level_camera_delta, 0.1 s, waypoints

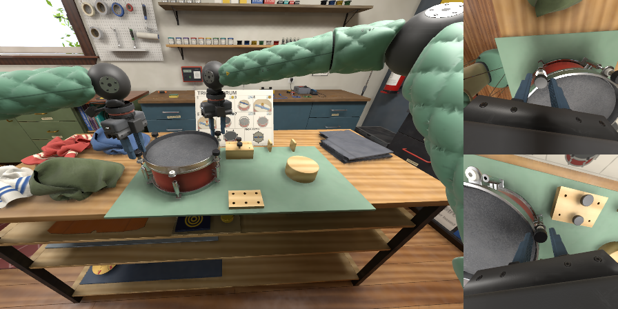R -57 268 595, 0 100 0, 89 0 45, 34. L -310 268 437, 0 100 0, 25 0 97, 34. Base. Head 1 32. Camera 422, 0 54 84, 100 0 0

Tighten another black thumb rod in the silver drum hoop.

R500500500500444500500 L500500500499443500500 E501500
